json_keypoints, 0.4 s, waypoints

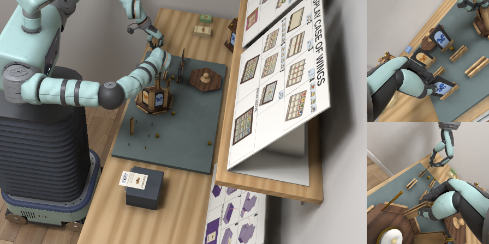R 507 115 930, -3 0 -100, 4 100 0, 6, tips 12 29 105, 20 46 106, 5 49 105. L 470 302 918, 0 1 -100, -100 5 0, 1, tips 13 -31 104, 20 -44 105, 5 -44 105. Base. Camera 636 -1214 2199, 0 65 -76, 99 10 9
{"right": {"points": [510.2, 114.3, 1049.8, 506.2, 101.8, 929.8, 507.3, 127.9, 929.8], "thumb": [12.1, 28.7, 104.8], "index": [20.4, 45.5, 106.1], "middle": [5.3, 49.2, 104.8]}, "left": {"points": [469.4, 301.3, 1037.9, 459.7, 302.5, 917.8, 480.2, 301.5, 917.9], "thumb": [13.0, -31.3, 104.1], "index": [20.0, -44.4, 105.2], "middle": [5.4, -44.5, 104.9]}, "base": [0.0, 0.0, 0.000]}

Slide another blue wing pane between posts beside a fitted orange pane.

{"right": {"points": [510.9, 114.1, 1068.7, 506.6, 95.6, 948.7, 508.2, 133.8, 948.8], "thumb": [12.0, 22.0, 104.7], "index": [20.4, 53.9, 106.0], "middle": [5.3, 56.9, 104.8]}, "left": {"points": [470.4, 300.0, 1057.6, 460.6, 301.0, 937.6, 480.9, 300.1, 937.7], "thumb": [13.5, -33.7, 103.4], "index": [19.5, -43.9, 104.5], "middle": [5.2, -43.6, 104.7]}}
